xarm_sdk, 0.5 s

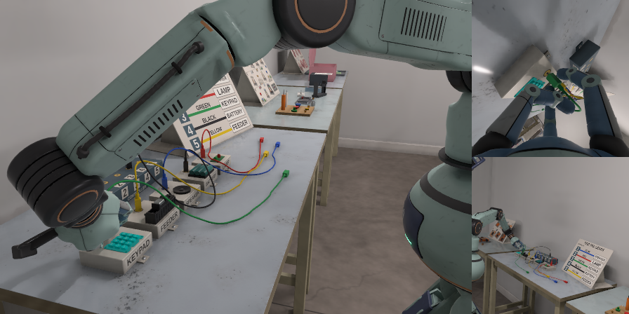R 578 259 49, 35 -65 -67, 31 -60 74, 31, tips 0 28 102, 19 10 147, -19 10 146. Base. Camera 191 722 378, 29 -90 -33, -95 -31 0
arm.set_servo_cartesian([577.5, 259.1, 48.6, 132.3, -0.6, 27.6])
arm.set_gripper_position(186)
arm.move_thumb(0.0, 28.1, 102.4)
arm.move_index(18.8, 10.1, 146.9)
arm.move_middle(-18.8, 9.9, 146.2)
base.move(0.0, 0.0, 0.0)

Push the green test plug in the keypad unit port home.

arm.set_servo_cartesian([579.7, 255.8, 67.1, 139.3, -0.3, 27.6])
arm.set_gripper_position(187)
arm.move_thumb(0.0, 28.0, 102.7)
arm.move_index(18.8, 9.8, 146.1)
arm.move_middle(-18.6, 10.0, 146.2)
base.move(-0.1, -0.2, 0.0)
